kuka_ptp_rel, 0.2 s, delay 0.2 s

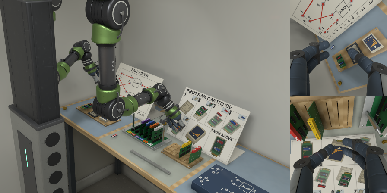R joints -7 -5 94 -45 -76 -66, 518 -252 958, 43 -2 -90, 2 100 -1, 16, tips 0 -17 145, 12 16 147, -12 16 146. L joints 24 -11 120 23 -105 20, 463 327 1074, 65 13 -74, -50 -67 -56, 37, tips 0 28 146, 12 -26 147, -12 -26 147. Torso joints 839. Base. Camera -629 -1091 1754, 66 63 -41, 70 -71 5

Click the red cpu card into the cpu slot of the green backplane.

R: PTP_REL {A1 5.68, A2 8.58, A3 -11.05, A4 4.18, A5 -3.59, A6 -10.82}
R: GRIP(16.4)
L: GRIP(36.6)
